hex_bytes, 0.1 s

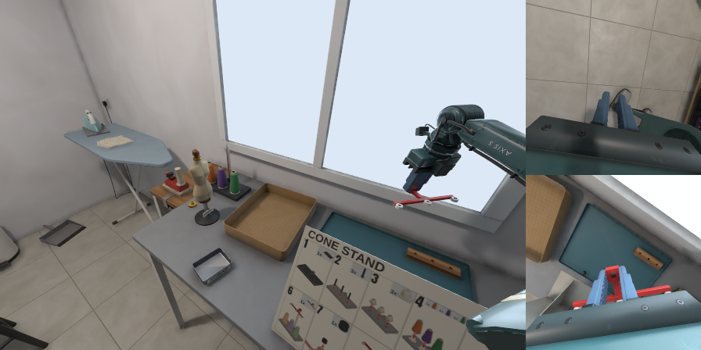R 430 337 502, -3 98 18, 99 0 17, 21. L -344 962 -176, -6 98 21, 66 -12 75, 15. Base. Camera 1449, 0 51 86, 100 0 0

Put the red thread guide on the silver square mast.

8087FE7E9800800800DCE800800800800800800DCF800800800
